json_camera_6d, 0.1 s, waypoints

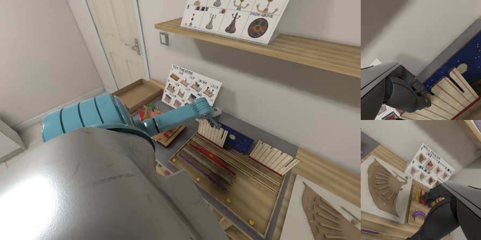R 483 428 158, 0 70 71, 87 -36 35, 96, tips 15 -12 123, 21 106 124, 4 106 125. L 174 23 756, 6 64 76, -64 61 -47, 0, tips 15 -39 125, 21 -54 126, 4 -54 126. Base. Head 60 45. Camera 1487, 0 -70 -71
{"right": {"position": [0.483, 0.428, 0.158], "rotation": [-0.501, -0.616, 0.607, 0.865, -0.357, 0.352], "gripper": 0.096, "thumb": [0.015, -0.012, 0.123], "index": [0.021, 0.106, 0.124], "middle": [0.004, 0.106, 0.125]}, "left": {"position": [0.174, 0.023, 0.756], "rotation": [0.769, 0.457, -0.447, -0.636, 0.613, -0.468], "gripper": 0.000, "thumb": [0.015, -0.039, 0.125], "index": [0.021, -0.054, 0.126], "middle": [0.004, -0.054, 0.126]}, "base": [0.000, 0.000, 0.000], "head": [1.046, 0.792]}

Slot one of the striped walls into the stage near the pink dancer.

{"right": {"position": [0.483, 0.427, 0.158], "rotation": [-0.501, -0.616, 0.607, 0.865, -0.357, 0.352], "gripper": 0.096, "thumb": [0.015, -0.012, 0.123], "index": [0.021, 0.106, 0.124], "middle": [0.004, 0.106, 0.125]}, "left": {"position": [0.174, 0.000, 0.733], "rotation": [0.770, 0.453, -0.449, -0.634, 0.627, -0.454], "gripper": 0.001, "thumb": [0.017, -0.060, 0.117], "index": [0.020, -0.042, 0.121], "middle": [0.004, -0.048, 0.122]}, "base": [0.000, 0.000, 0.000], "head": [1.042, 0.794]}
